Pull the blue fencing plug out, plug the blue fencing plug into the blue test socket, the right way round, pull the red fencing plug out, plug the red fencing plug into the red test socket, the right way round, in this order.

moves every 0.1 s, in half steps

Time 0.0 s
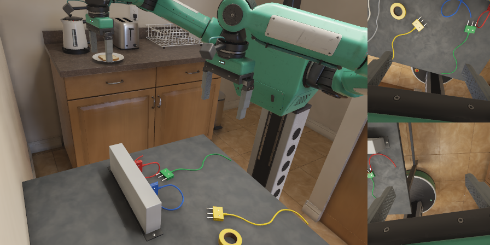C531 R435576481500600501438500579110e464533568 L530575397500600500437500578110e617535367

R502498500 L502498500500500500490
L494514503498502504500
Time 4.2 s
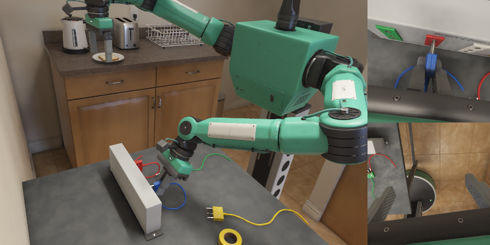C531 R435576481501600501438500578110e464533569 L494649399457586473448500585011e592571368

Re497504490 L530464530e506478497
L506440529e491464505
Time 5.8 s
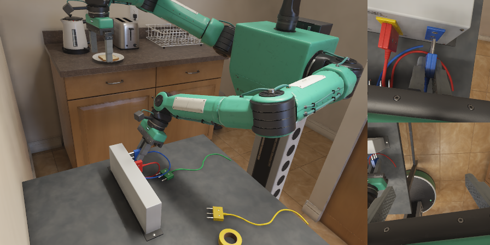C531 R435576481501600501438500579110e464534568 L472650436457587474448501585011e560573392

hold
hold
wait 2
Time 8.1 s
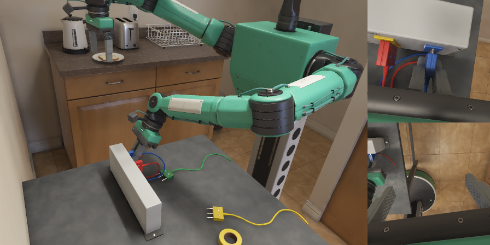C531 R435576481501600501438500579110e464534568 L467649433458587474448500586011e560573393

L485496488
L482496486
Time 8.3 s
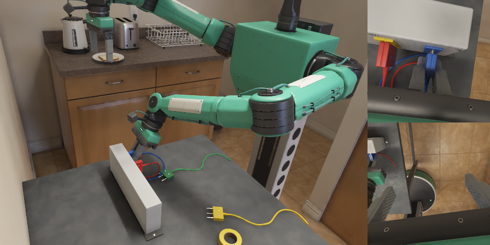C531 R435576481500600501438500579110e464534568 L467649433457587474448501586011e559574393

R500500498
hold
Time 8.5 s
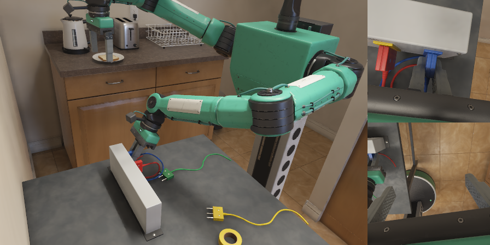C531 R435576481501600501438500579110e464534568 L466649433457587474448501586011e559574393

hold
L495496493
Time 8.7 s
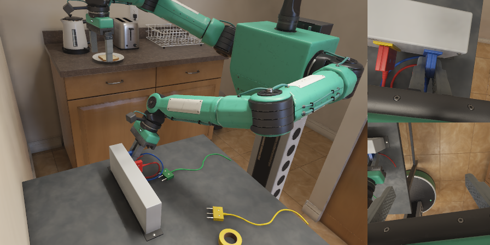C531 R435576481501600501438500579110e464534568 L466649433457587474448501586011e559574393

L499496496500498502500
L502496498
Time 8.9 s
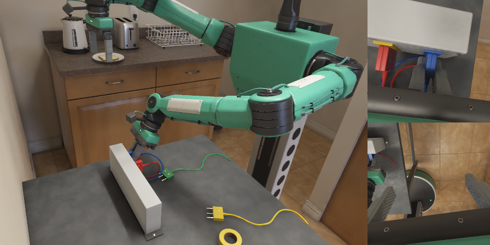C531 R435576481501600501438500579110e464534568 L466649433457586474448500585011e559574393

L504496500
L506496501500500500500
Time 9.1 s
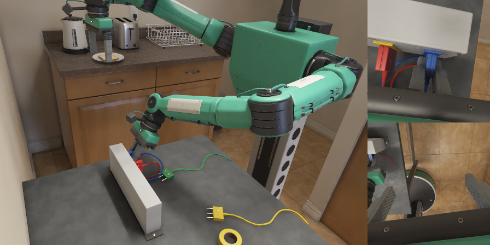C531 R434576481501600501438500579110e464534568 L466649433457586474448500585011e559573393

L508496503
hold
hold
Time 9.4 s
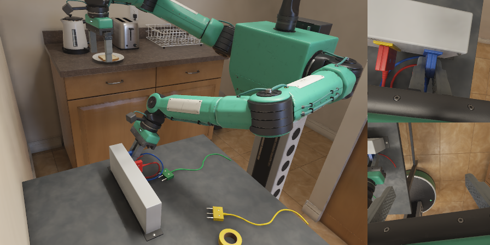C531 R434576481501600501438500579110e464534568 L466649433457586474448500585011e559573393

L506496501500500500515
L504496500500500500523
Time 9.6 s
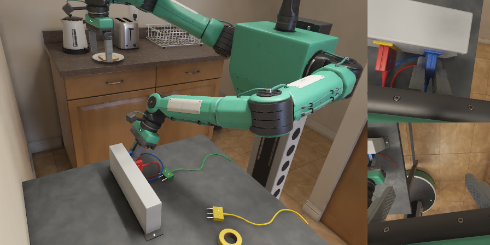C531 R435576481501600501438500579110e464534568 L466649433457587474448500585021e559573393

hold
hold
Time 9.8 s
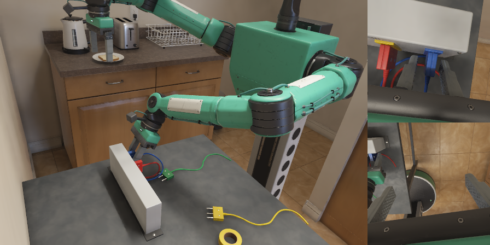C531 R435576481501600501438500578110e464534568 L466649433457586474448500585034e560573393

hold
L504496500
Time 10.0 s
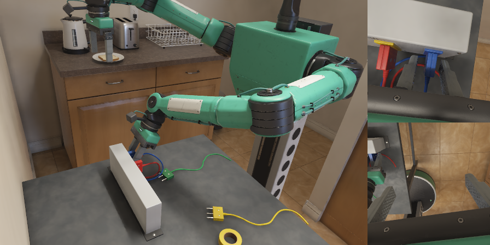C531 R435576481501600501438500579110e464534568 L466649433457587474448500585034e559573393

L515476506
L527450511
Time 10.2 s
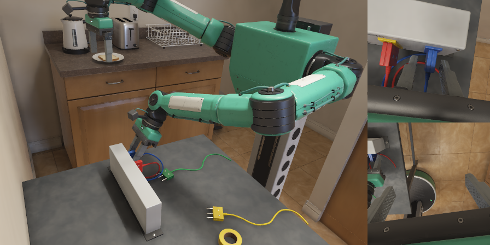C531 R435576481501600501438500579110e464534568 L468646434457586474448500585034e560572392

L539434511
L549434498
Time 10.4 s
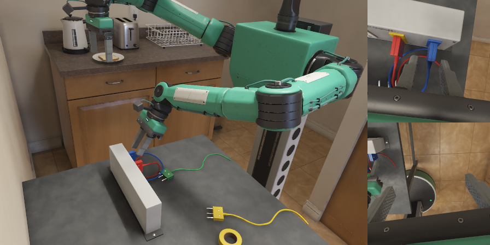C531 R435576481501600501438500579110e464534568 L472638435457586474448500585034e562568390

L550458468
L544488441
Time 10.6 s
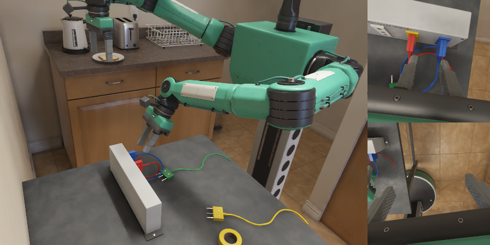C531 R435576481501600501438500579110e464534568 L478635430457586474448500585034e566564386

L525516443
L505528462
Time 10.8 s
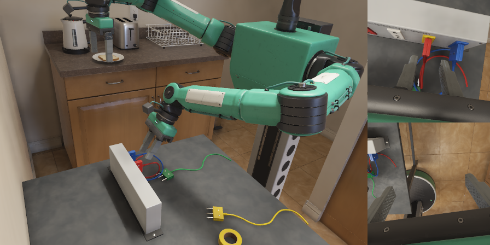C531 R435576481501600501438500579110e464534568 L479637424457587474448500585034e571565382

L498520484
hold
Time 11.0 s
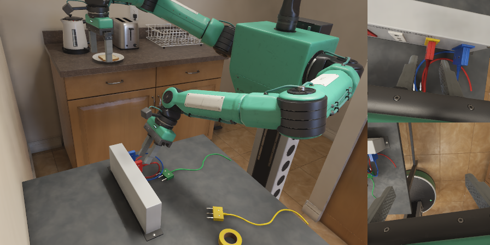C531 R435576481501600501438500579110e464534568 L479639423457587474448500585034e571566381

hold
L504498500
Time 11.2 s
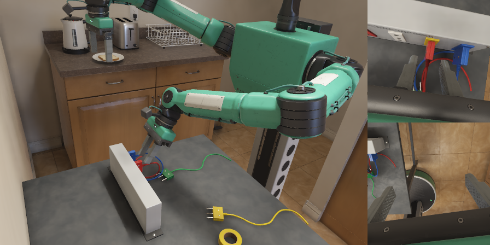C531 R435576481501600501438500579110e464534568 L479639423457587474448500585034e571566381

L502502498500500500497
L493520493
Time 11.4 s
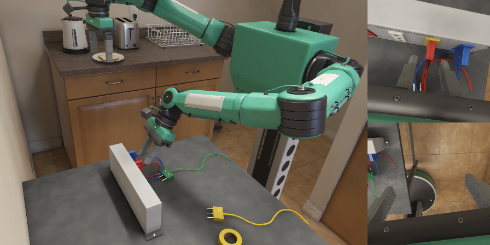C531 R435576481501600501438500579110e464534568 L479640423457587474448500585031e571566381

L483536490
L479540489
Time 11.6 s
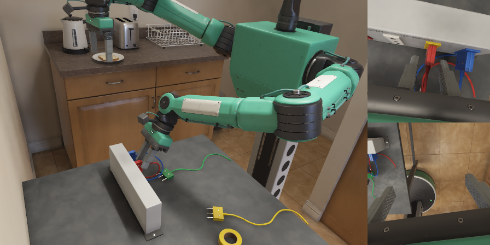C531 R435576481501600501438500579110e464534568 L476645422458587474448501585031e570569382

L483534490502500502497
L491520491
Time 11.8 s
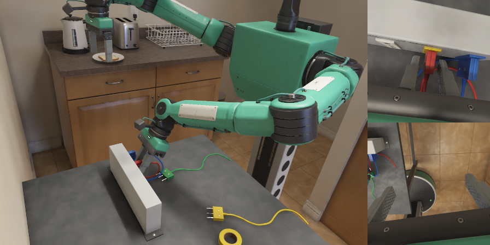C531 R435576481501600501438500579110e464534568 L474648421457587474448500585028e569572383

L499508496500500500500
hold
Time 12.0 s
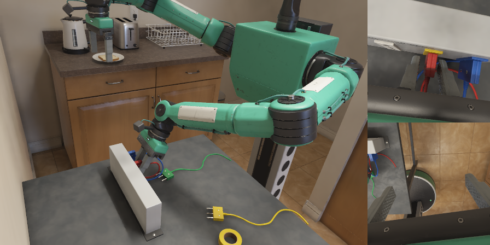C531 R435576481501600501438500579110e464534568 L474649420458587474448500585028e569572383

hold
L502498500500500500472
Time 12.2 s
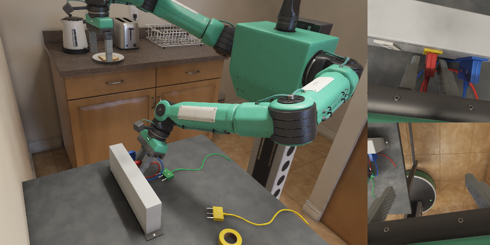C531 R435576481501600501438500579110e464534568 L474649420458587474448500585018e569572383

hold
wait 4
L508498503
